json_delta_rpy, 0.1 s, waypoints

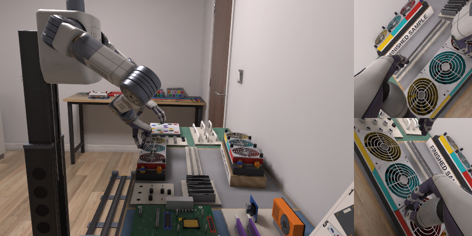R 319 -9 903, 1 1 -100, 87 50 1, 5, tips 15 35 125, 24 54 126, 6 56 125, -10 43 56, -22 42 51. L 340 150 973, 0 0 -100, -94 34 0, 96, tips 15 28 114, 21 -121 115, 4 -122 116, -13 -122 112, -28 -117 92. Base. Camera 419 -1158 1299, 5 97 -22, 100 -4 3

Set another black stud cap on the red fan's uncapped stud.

{"right": {"position": {"x": -0.8, "y": 0.1, "z": -13.3}, "rotation": {"roll": 0.0, "pitch": 0.2, "yaw": 0.0}, "grip": 0.00, "thumb": {"thumb_x": 1.7, "thumb_y": 9.4, "thumb_z": -2.4}, "index": {"index_x": -1.6, "index_y": -6.9, "index_z": -3.0}, "middle": {"middle_x": 0.2, "middle_y": -3.8, "middle_z": -2.3}, "ring": {"ring_x": -0.1, "ring_y": 0.2, "ring_z": -0.1}, "little": {"little_x": 0.7, "little_y": -0.9, "little_z": 0.6}}, "left": {"position": {"x": 0.4, "y": -1.0, "z": 0.2}, "rotation": {"roll": -0.2, "pitch": -0.4, "yaw": 0.1}, "thumb": {"thumb_x": -1.0, "thumb_y": -0.4, "thumb_z": 0.3}, "middle": {"middle_x": 0.0, "middle_y": -0.4, "middle_z": -0.4}, "ring": {"ring_x": 0.1, "ring_y": 0.6, "ring_z": -0.1}, "little": {"little_x": 0.0, "little_y": -1.6, "little_z": -0.7}}, "base": {"forward": 0.0, "left": 0.1, "turn_left": 0.0}}
